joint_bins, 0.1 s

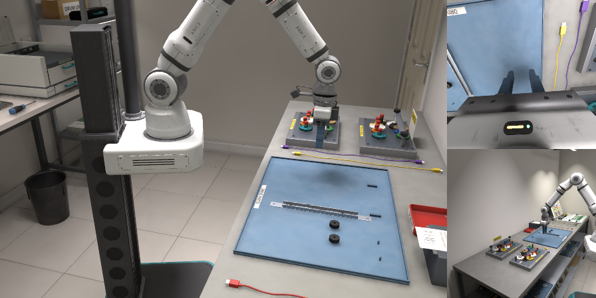R joints 14 29 113 0 39 6, 529 -113 114, -1 1 -100, 34 94 0, 33. Torso joints 552. Base. Camera 174 -1234 615, 5 91 -42, 100 -5 0

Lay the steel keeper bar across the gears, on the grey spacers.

138 127 129 128 128 118 76 128 128 128 128
